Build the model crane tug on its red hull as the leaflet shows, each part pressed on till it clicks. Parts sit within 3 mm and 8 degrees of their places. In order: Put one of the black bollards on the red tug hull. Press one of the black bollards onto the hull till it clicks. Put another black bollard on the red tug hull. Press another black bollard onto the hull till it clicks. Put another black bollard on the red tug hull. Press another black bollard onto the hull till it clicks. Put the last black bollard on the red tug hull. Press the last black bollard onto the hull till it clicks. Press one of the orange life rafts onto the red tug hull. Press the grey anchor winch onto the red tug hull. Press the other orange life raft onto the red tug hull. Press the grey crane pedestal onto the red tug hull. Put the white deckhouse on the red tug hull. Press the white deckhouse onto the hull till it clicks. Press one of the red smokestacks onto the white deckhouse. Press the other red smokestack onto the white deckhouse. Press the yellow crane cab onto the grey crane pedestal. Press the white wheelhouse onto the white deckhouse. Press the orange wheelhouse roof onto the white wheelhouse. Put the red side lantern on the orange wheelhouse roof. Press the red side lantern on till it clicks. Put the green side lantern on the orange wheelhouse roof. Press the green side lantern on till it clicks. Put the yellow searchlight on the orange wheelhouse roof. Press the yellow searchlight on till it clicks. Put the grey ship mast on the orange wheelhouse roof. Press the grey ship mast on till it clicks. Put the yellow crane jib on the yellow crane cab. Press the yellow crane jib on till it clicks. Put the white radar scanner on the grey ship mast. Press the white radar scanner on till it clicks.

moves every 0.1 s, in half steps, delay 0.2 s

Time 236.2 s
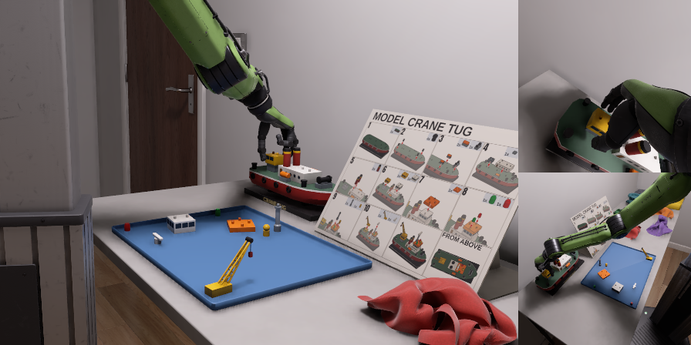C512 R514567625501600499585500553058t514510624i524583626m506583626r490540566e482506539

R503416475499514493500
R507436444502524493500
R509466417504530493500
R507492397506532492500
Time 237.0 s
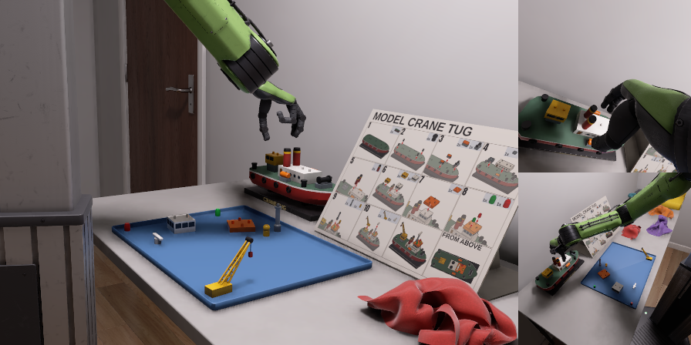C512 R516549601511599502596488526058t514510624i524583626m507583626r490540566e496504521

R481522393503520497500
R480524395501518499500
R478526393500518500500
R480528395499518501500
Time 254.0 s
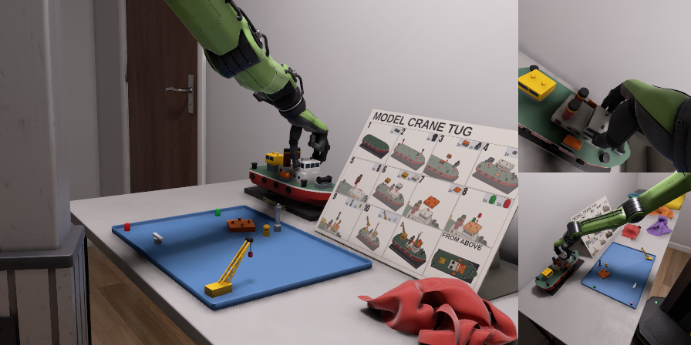C512 R533565596501600500584500555046t515515624i524576626m507576625r490543556e489497514

Rt500493500i500509500m500509500r500499506
Rt500497500r500499505
Rr500499505
R500486500r500499504
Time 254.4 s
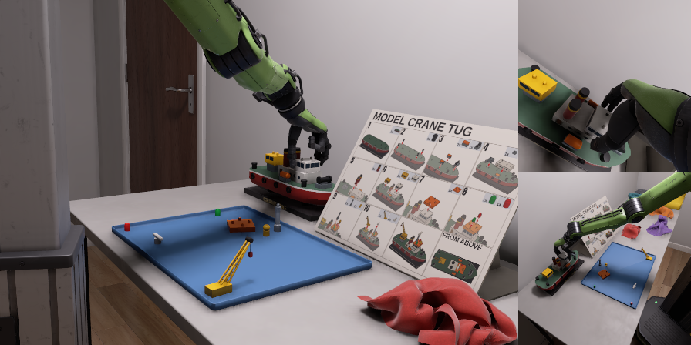C512 R532565596501600500584500555066t515506624i524587626m507587626r490542560e489497514

R500462500499502496500
R500432500499504493500
R500408500499504493500t500501500r500500501
R499402493497506491500
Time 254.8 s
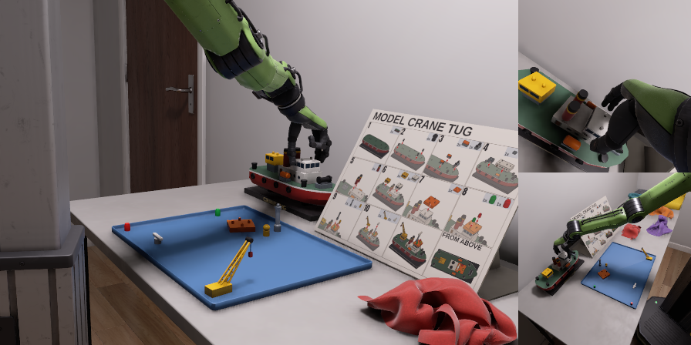C512 R533560596502600499584498554067t515506624i524588626m507588626r490540565e491498512

R502410482496506490500
R515440464500502486500
R536476444509494478500
R546508429514486474500
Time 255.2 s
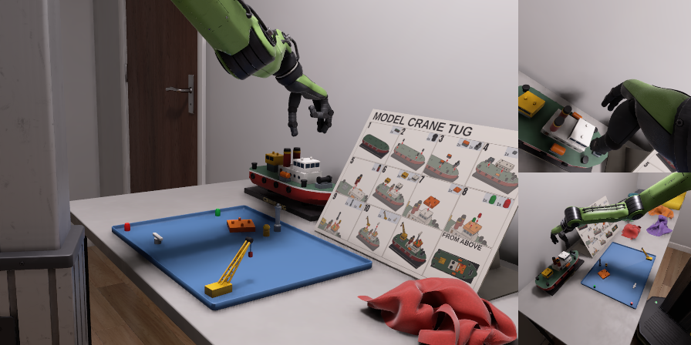C512 R533543594508600498586494551066t515506624i524588626m507588626r490540566e495497509

R542520425512478475500
R525524427508472479500
R508524432505468485500
R495524436500466489500
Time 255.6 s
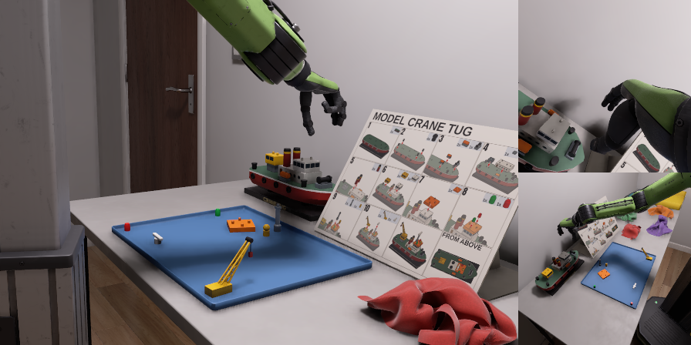C512 R542541581525597507578475557066t515506624i524588626m507588626r490540566e508497489

R483524439496464493500
R473526443492464497500
R465526445490464501500
R459526448487466504500
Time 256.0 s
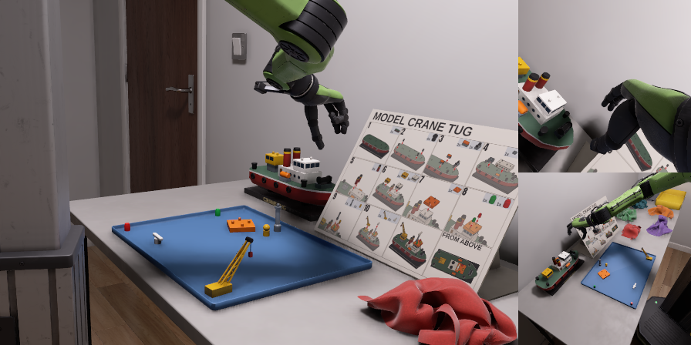C512 R542545568531594515559468574066t515506624i524588626m507588626r490540566e520487471

R455526446486466505500
R452528443483468508500
R449528440481468509500
R450528438478470509500
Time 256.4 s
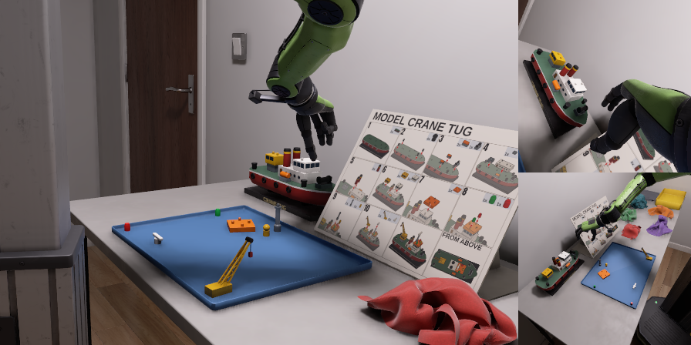C512 R534550557526595515539476589066t515506624i524588626m507588626r490540566e527473466

R448530433476472512500
R448532428474474513500
R453536421473478512500
R460538414474482511500
